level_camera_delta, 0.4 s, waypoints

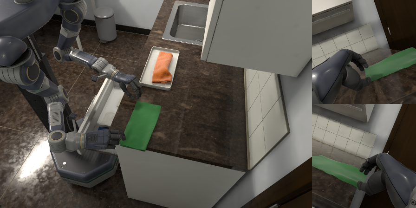R -128 813 454, 68 68 27, 72 -68 -14, 24, tips 15 27 124, 24 66 125, 6 67 125, -10 40 66, -21 39 60. L -73 811 684, 50 70 -51, -73 66 18, 24, tips 15 -27 124, 24 -66 125, 6 -66 125, -10 -40 66, -21 -39 60. Base. Camera 1761, 3 79 62, 100 -3 0

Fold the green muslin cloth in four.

R489493464490468489504t500498500i500503500m500502500r500500499l500500500 L505452531514525507502t500500500i500499500m500499500r500500500l500500500 B500500500
